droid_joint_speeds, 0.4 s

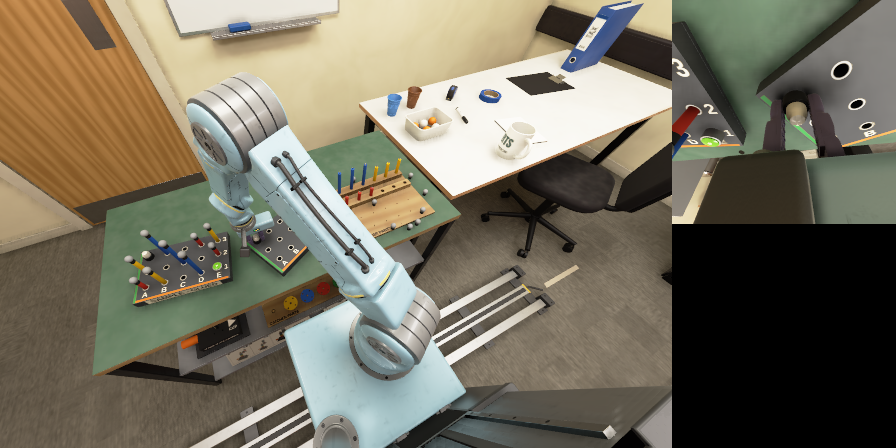R joints -29 41 -2 113 -3 29 15, 482 217 47, 1 1 -100, 1 -100 -1, 24. Torso joints 480. Camera 5 153 698, 52 -25 -81, -43 -90 0

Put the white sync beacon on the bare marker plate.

[0.00, 0.01, 0.00, 0.01, 0.00, -0.02, 0.00, 1.00, 0.000]
